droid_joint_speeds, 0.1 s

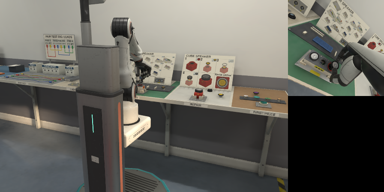R joints -20 -15 132 -32 30 25, 511 144 83, 4 -1 -100, 100 8 4, 18, tips 25 40 155, 25 94 156, 9 64 90, -15 61 80, -31 59 73. Torso joints 350. Base. Camera -1022 -699 493, 85 45 -29, 47 -88 0

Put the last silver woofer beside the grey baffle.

[0.00, 0.00, 0.00, -0.01, 0.00, 0.01, 0.98, 0.000, 0.000, 0.000, 0.000, 0.000, 0.000, 0.000, 0.000, 0.000, 0.000, 0.000, 0.000, 0.000, 0.000, 0.000, 0.000, 0.000, 0.000, 0.00]
